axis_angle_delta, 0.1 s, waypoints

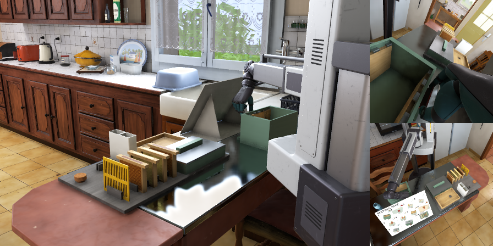R 735 27 107, -8 -13 -99, -52 85 -6, 25, tips 15 13 122, 15 73 123, 7 33 70, -8 28 64, -17 31 56. Base. Camera -732 641 550, 93 -21 -29, -22 -98 0

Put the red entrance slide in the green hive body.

position: -0.4 -0.1 -0.4; rotation: 0.34 -0.87 0.36 0.9; gripper: 1.0; thumb: 0.1 0.8 -0.2; index: 0.2 -1.4 -0.2; middle: 0.0 -0.1 0.1; ring: 0.0 0.0 -0.2; little: 0.0 0.0 0.1
base: 0.0 0.0 0.0
